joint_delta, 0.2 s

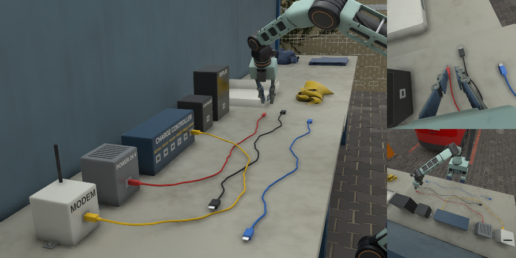R joints -10 58 -52 77 19 48 57, 594 -335 943, 0 -50 -87, -100 -2 1, 24. Torso joints 348. Base. Camera 234 1268 1345, 37 -88 -31, -92 -38 -4

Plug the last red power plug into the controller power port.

R499501500500500500501500 B498491500
